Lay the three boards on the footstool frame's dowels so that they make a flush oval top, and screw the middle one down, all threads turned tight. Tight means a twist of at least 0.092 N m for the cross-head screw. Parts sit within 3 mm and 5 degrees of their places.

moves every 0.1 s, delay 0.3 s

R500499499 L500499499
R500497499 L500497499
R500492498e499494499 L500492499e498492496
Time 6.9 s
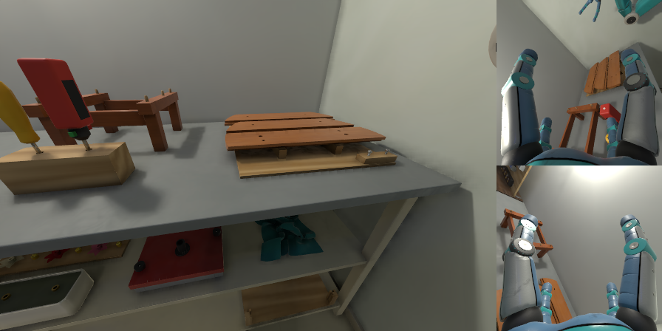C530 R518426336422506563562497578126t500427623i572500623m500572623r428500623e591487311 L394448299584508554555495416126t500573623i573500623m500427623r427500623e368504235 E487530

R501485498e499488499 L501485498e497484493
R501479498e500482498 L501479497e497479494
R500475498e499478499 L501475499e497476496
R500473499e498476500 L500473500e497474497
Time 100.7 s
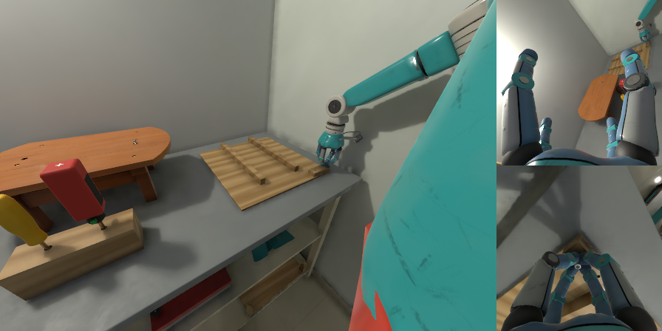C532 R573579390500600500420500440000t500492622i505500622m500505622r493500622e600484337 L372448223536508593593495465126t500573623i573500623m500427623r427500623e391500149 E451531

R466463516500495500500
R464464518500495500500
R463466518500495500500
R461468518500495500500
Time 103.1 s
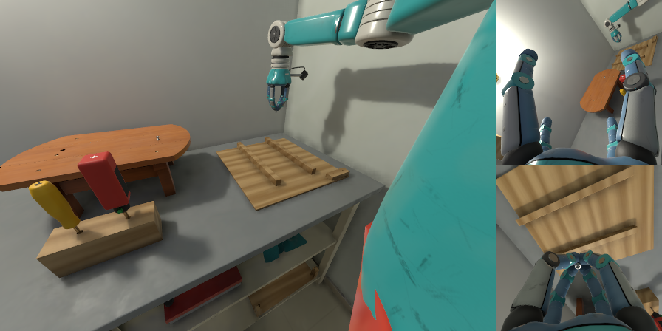C532 R525534413500600500435500424000t500492622i505500622m500505622r493500622e567481351 L372448223536508593593495465126t500573623i573500623m500427623r427500623e390500152 E451531

R499499500 L500499499 B502510570
B503512572
B503515573
B504517574
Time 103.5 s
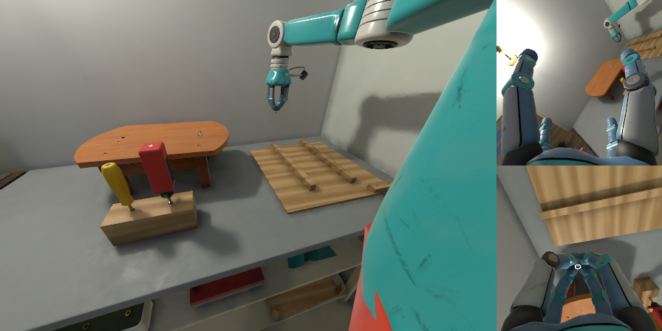C532 R525534413500600500435500424000t500492622i505500622m500505622r493500622e568481350 L372448223536508593593495465126t500573623i573500623m500427623r427500623e389500152 E451531

B504519573
Rt500507496i491501494r510501494 B504522569
B504524567
R500499499 B504527562
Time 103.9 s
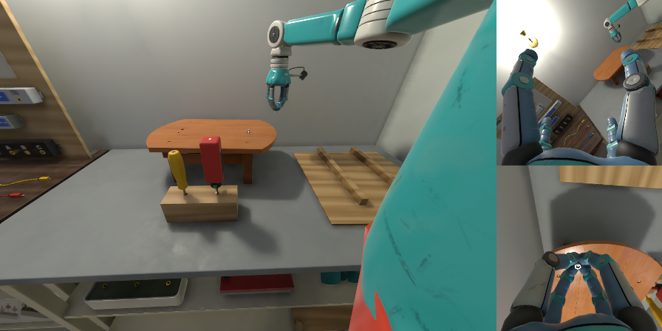C532 R525534413500600500435500424000t500492622i505500622m500505622r493500622e564481352 L372448223536508593593495465126t500573623i573500623m500427623r427500623e391500149 E451531

B503530553
B503532546
B502534543
R500498499 L499499500 B501536534
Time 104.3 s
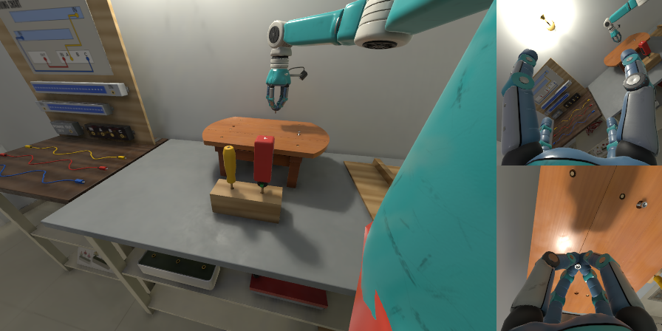C532 R525534413500600500435500424000t500492622i505500622m500505622r493500622e565481352 L372448223536508593593495465126t500573623i573500623m500427623r427500623e391500149 E451531

B500538527
R502499500 B499540522
B499541515
L502498500 B498542512
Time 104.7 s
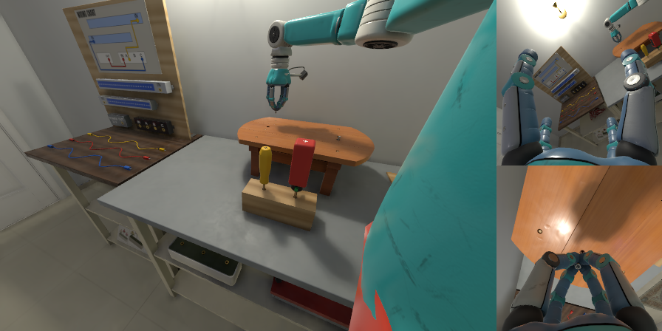C532 R525534413500600500435500424000t500492622i505500622m500505622r493500622e565481352 L372448223536508593593495465126t500573623i573500623m500427623r427500623e391500149 E451531

hold
hold
R502499499
Ri491501495r510501494
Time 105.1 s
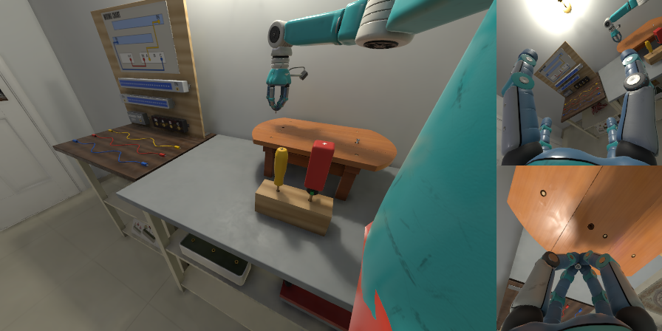C532 R525534413500600500435500424000t500492622i505500622m500505622r493500622e565481352 L372448223536508593593495465126t500573623i573500623m500427623r427500623e391500149 E451531

hold
hold
Rt500508495i491501495r510501494
Ri491501495r510501494
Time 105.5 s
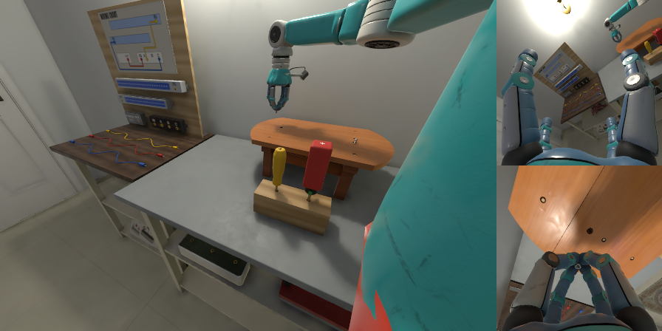C532 R525534413500600500435500424000t500492622i506500622m500505622r493500622e565481352 L372448223536508593593495465126t500573623i573500623m500427623r427500623e391500149 E451531

Ri491501495r510501494
Rt500507496i491501495r510501495
R501499499i491501495r510501495 B500500500
R507500493500501500500i491501495r510501495
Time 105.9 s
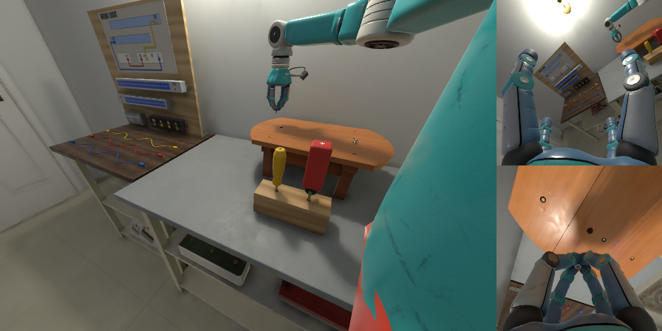C532 R525534413500600500435500424000t500493622i505500622m500505622r493500622e565481352 L372448223536508593593495465126t500573623i573500623m500427623r427500623e391500149 E451531

R516503488500502500500i491501495r510501494
R513507485i491501495r510501494 L502498495
R511511486i491501495r510501494 L504497492
R507510492i491502495r510502494 L501499498
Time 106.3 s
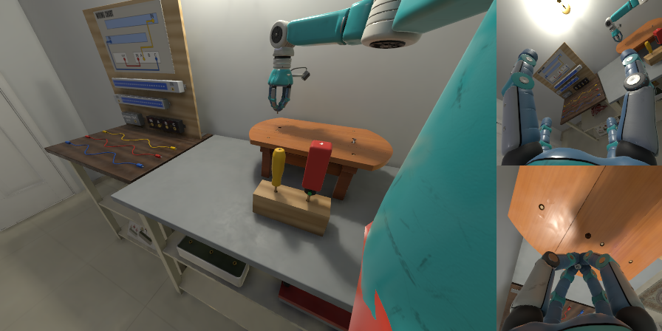C532 R527535410500600500435500424000t500493622i505500622m500505622r493500622e569481351 L372448223536508593593494465126t500573623i573500623m500427623r427500623e391500149 E451531

R504505498499501500500i491502495r510502494 L499500503
Ri491502495r510502494 L499499502
R502498498i491502495r510502494
Ri491502495r510502494 L502498499
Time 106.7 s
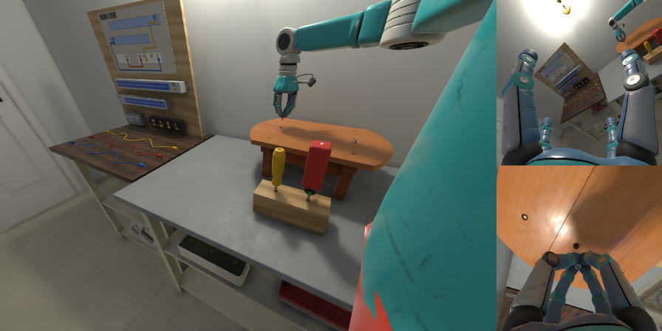C532 R531540406500600500434500425000t500493622i505500622m500505622r493500622e576481349 L372448222536508593593495465126t500573623i573500623m500427623r427500623e391500149 E451531

R502499500i491502495r510502494
R501501501i492502495r510502494 L500499501
R500503500i492502495r510502494
R500504500i492502495r510502494
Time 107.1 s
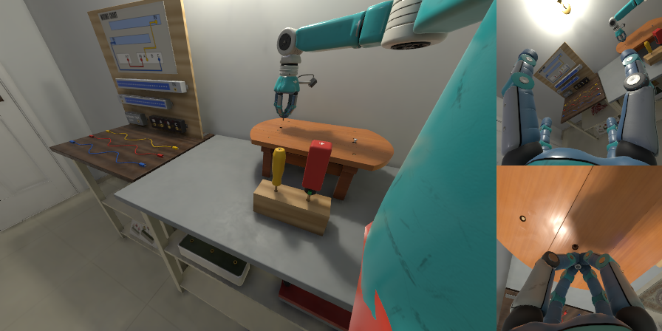C532 R531539406500600500433500426000t500493622i505500622m500505622r493500622e576481349 L372448223536508593593495465126t500573623i573500623m500427623r427500623e391500149 E451531

R500504501i492502495r510502494
R499504501i492502495r510502494
R499504501i492502495r510502494
R500504500i492502495r510502494
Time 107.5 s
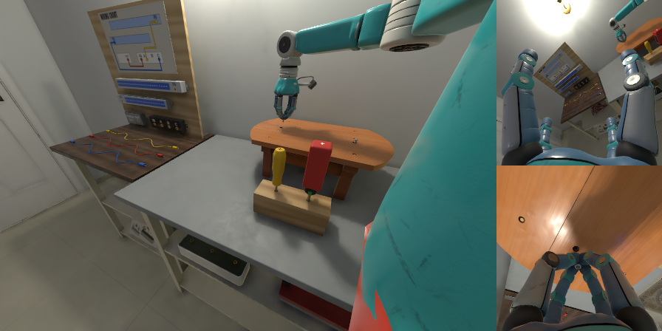C532 R531542407500600500433500426000t500493622i506500622m500505622r493500622e575483350 L372448223536508593593495465126t500573623i573500623m500427623r427500623e391500149 E451531

R501503500i492502496r510502494
R501504500i492502496r510502494
R500504500i492502496r510502494
R500504499i492502495r510502494
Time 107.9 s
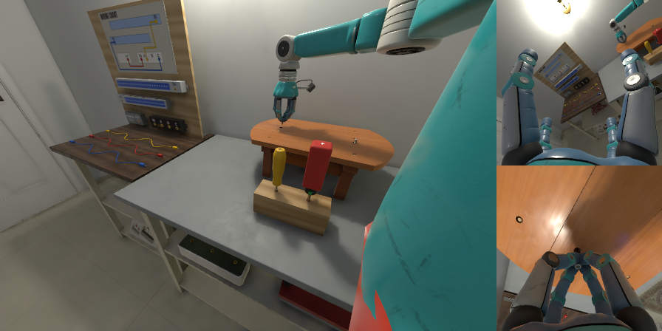C532 R531544407500600500433500425000t500493622i506500622m500505622r493500622e575483350 L372448223536508593593495465126t500573623i573500623m500427623r427500623e391500149 E451531

R500504499i492502495r510502494
R500504500i492502495r510502494
R501504500i492502496r510502494
R501504500i492502496r510502494
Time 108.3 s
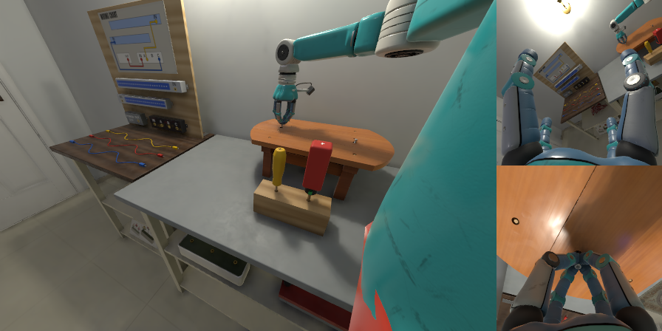C532 R531546407500600500433500425000t500493622i506500622m500505622r493500622e574485349 L372448223536508593593495465126t500573623i573500623m500427623r427500623e391500149 E451531

R501503499i492502496r510502494
R501501499i492502495m500489493r510502494
Ri492502495r510502494
Ri492502495r510502494
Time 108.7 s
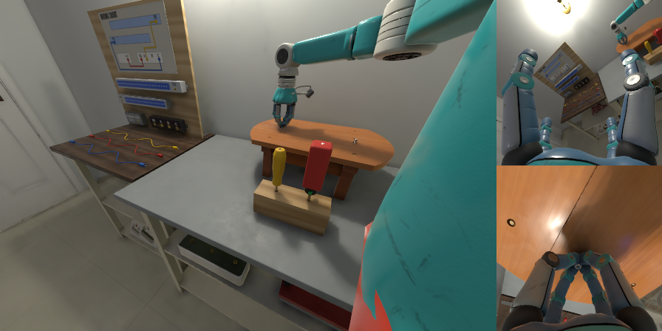C532 R531548407500600500433500425000t500493622i506500622m500505622r493500622e574486349 L372448223536508593593495465126t500573623i573500623m500427623r427500623e391500149 E451531

Ri492502496r510502494
Rt500506496i493502496m500491494r509502495
Rt500503499i497501499m500496498r504501498
Rt500499500i501500500m500501500r499500500
Rt500498500i502500500m500502500r498500500
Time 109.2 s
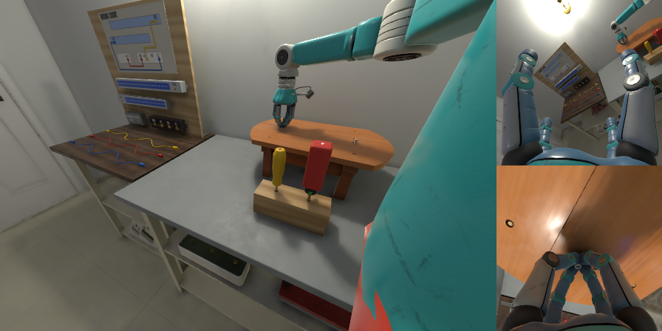C532 R531549407500600500433500425000t500492622i506500622m500505622r493500622e574486349 L372448223536508593593495465126t500573623i573500623m500427623r427500623e391500149 E451531

Rt500497500i503500500m500503500r497500500
Rt500496500i504500500m500504500r496500500
Rt500494500i507500500m500507500r494500500
Rt500496501i507500501m500507501r495500501
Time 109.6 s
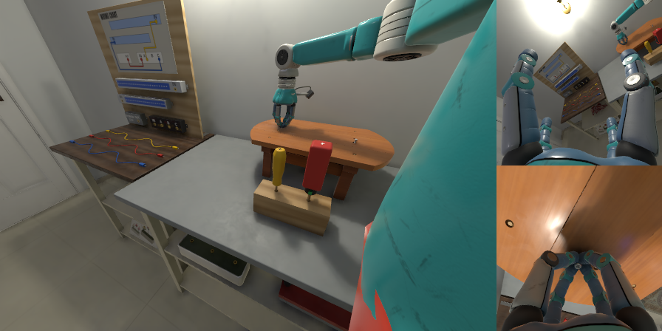C532 R531549407500600500433500425003t500490622i507500622m500507622r491500622e574486349 L372448223536508593593495465126t500573623i573500623m500427623r427500623e391500149 E451531

Rt500497501i506500501m500506501r496500501
Rm500504501
hold
Rt500499500
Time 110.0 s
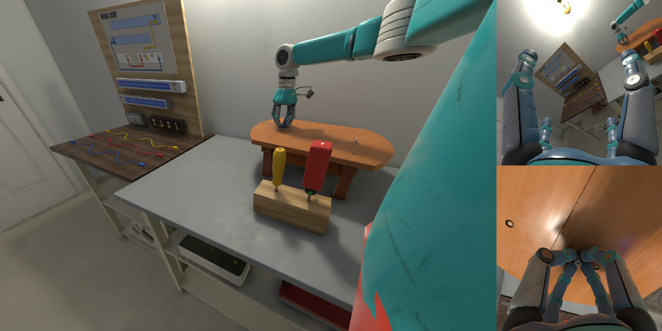C532 R531549407500600500433500425015t500485623i514500623m500514622r485500623e574486349 L372448223536508593593495465126t500573623i573500623m500427623r427500623e391500149 E451531

Ri501500500
hold
hold
R500484498502500500500t500493500i507500500m500507500r492500500
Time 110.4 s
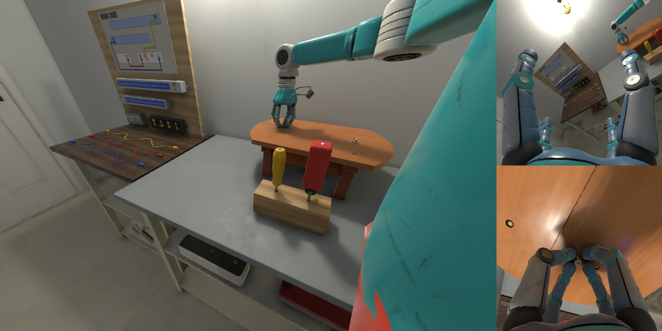C532 R531549407500600500433500425018t500484623i516500623m500516623r485500623e574486349 L372448223536508593593495465126t500573623i573500623m500427623r427500623e391500149 E451531

R500468495504499501500t500485500i515500500m500516500r484500500
R502458487510498502500t500480500i521500500m500521500r479500500
R502456479516497503500
R501455473521495504500t500491500
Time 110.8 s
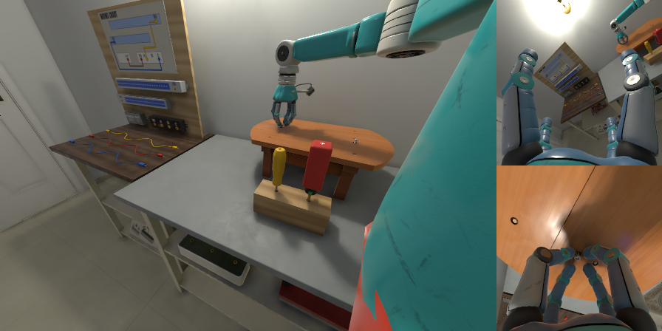C532 R531542407499600503434502425029t500478623i521500623m500520623r479500623e577482349 L372448223536508593593495465126t500573623i573500623m500427623r427500623e391500149 E451531

R501457468523494504500m500505500r495500500
R501464458519494502500
R501474449511494500500
R503486444503494499500
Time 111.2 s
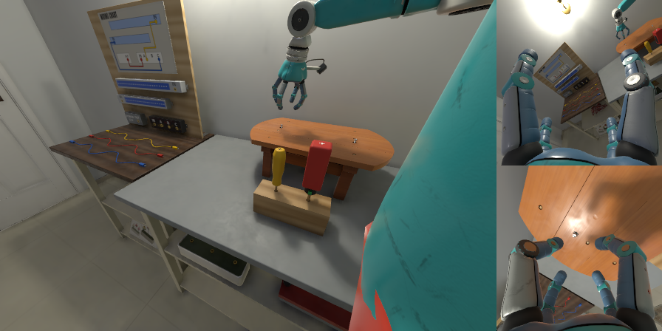C532 R531525398494596529437519424060t500463623i537500623m500536623r464500623e591469343 L372448223536508593593495465126t500573623i573500623m500427623r427500623e391500149 E451531

R506496442497494498500e503459475
R507503442491495496500e502474482
R507507443488495496500
R507511445486495496500
